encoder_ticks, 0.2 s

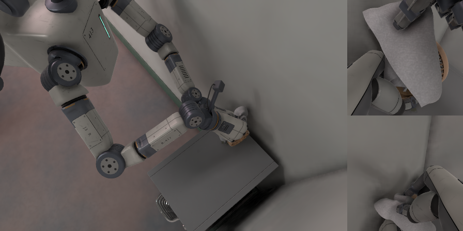R joints 42 44 -39 102 35 -63 83, 572 -167 139, 30 53 -79, 86 -51 -1, 0, tips 14 37 125, 16 55 126, 6 45 63, -10 43 56, -22 42 51. L joints 47 -10 -73 49 164 38 -48, 567 -193 15, 34 -69 -63, -92 -39 -7, 21, tips 18 -22 124, 15 -72 125, 6 -45 63, -10 -43 56, -22 -41 51. Torso joints 378. Camera 440 -467 855, -12 38 -92, 99 13 -7
2522,2553,1608,3203,2448,1334,2994,0,14,37,125,16,55,126,6,45,63,-10,43,56,-22,42,51,2584,1929,1213,2605,3911,2481,1502,21,18,-22,124,15,-72,125,6,-45,63,-10,-43,56,-22,-41,51,378

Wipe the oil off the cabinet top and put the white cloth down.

2522,2554,1609,3202,2449,1335,2994,0,20,79,102,25,13,100,6,45,63,-11,43,56,-22,42,51,2583,1927,1212,2599,3914,2479,1500,6,19,-56,112,20,-39,113,6,-45,63,-11,-43,55,-21,-41,52,378
